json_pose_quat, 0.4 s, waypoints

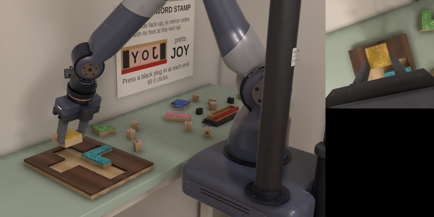R 449 269 69, 37 2 -93, 6 -100 0, 54. Camera -434 845 496, 66 -68 -32, -72 -70 1
{"arm": {"position": [0.449, 0.269, 0.069], "rotation": [0.003, -0.982, -0.029, -0.188], "gripper": 0.054}}

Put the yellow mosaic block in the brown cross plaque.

{"arm": {"position": [0.449, 0.271, 0.056], "rotation": [0.006, -0.981, -0.034, -0.188], "gripper": 0.048}}
